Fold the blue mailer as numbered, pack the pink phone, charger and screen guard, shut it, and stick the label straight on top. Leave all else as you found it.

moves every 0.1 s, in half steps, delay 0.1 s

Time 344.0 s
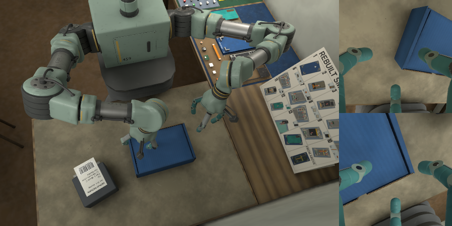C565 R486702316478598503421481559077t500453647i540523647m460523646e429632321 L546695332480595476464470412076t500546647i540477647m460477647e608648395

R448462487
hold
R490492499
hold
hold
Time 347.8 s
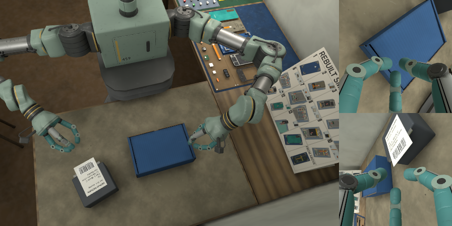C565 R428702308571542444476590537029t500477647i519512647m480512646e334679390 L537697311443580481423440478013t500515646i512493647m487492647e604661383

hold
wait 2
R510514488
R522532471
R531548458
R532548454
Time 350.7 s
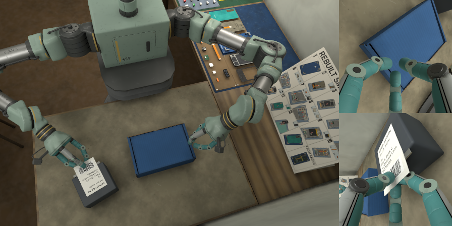C565 R437711293571542444476590537003t500490647i507504648m490506648e340674368 L537697311443580481423440478013t500515646i512493647m487492647e605661383

Rt500506497i493497496m505496496
Rt500512494i485492491m512493491
Rt500517491i479488485m518489485
Rt500517491i479488485m519489486
hold
hold
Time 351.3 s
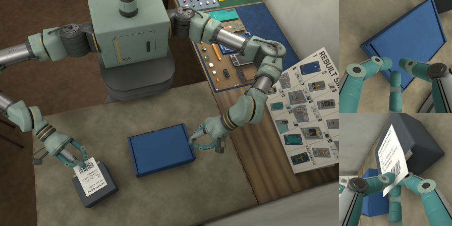C565 R437711293571542444476590537000t500491646i505502646m494503646e340674368 L537697311443580481423440478013t500515646i512493647m487492647e605661383

R491498516
R484496528
R478494539
R476486540
R486458525509502505500
R502428510519502511500
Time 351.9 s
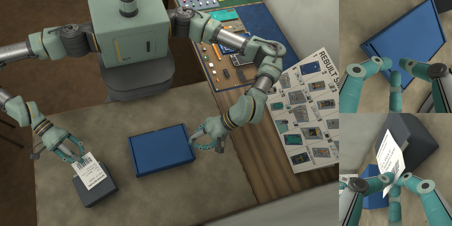C565 R434710298571542444477590537000t500490647i504501646m493502646e337676375 L537697311443580481423440478013t500515646i513493647m487492647e605661384

R533410502527504515500
R561414499530510515500e541444406
R586428497528518513500e563420377
R602438495525524514500
R613448494524526512500
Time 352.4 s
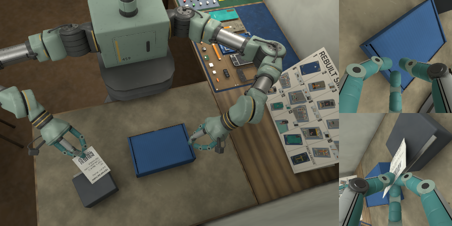C565 R441695299564558449472579554000t500491646i504502646m494503646e342667362 L537697311443580481423440478013t500515646i513493647m487492647e605661383

R617452495522526511500
R619460502519522508500
R620466513515518507500
R620478526510512503500e632426426
R618488538506508502500
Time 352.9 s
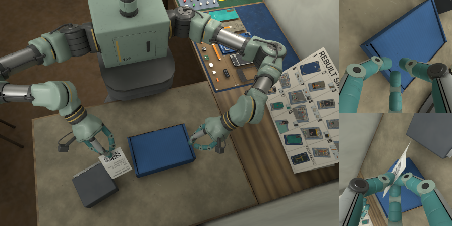C565 R467685298549571450477567571000t500491646i504502646m494503646e368646336 L538697311443580481423440478013t500515646i512493647m487492647e605661383

R615496543
R613500546500500500500
R611502545
R606502543e621472475
R589500537
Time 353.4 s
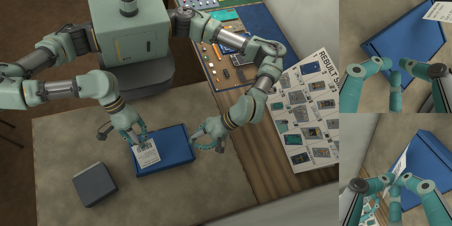C565 R493685307547573450478564573000t500491646i504502646m494503646e396635324 L538697311443580481423440478013t500515646i513493647m487492647e605661384

R571498531
R541498519
hold
hold
hold
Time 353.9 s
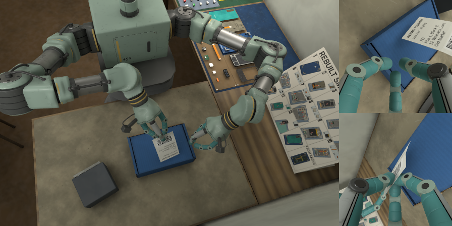C565 R507685312547573450478564573000t500491646i504502646m494503646e413631322 L538697311442580481423439478013t500515646i513493647m487492647e605661384

hold
hold
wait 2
R496498502
hold
hold
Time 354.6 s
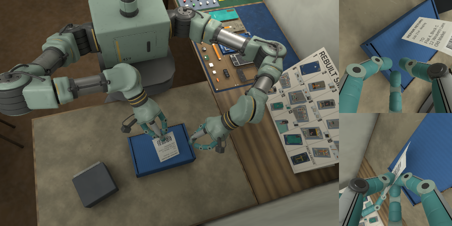C565 R507685312547573450478564573000t500491646i504502646m494503646e413631322 L538697311442580481423439478013t500515646i513493647m487492647e605661384

hold
R498500499499508504500
R498504496498516509500
R500506497497522513500
R500508497497522513500
hold
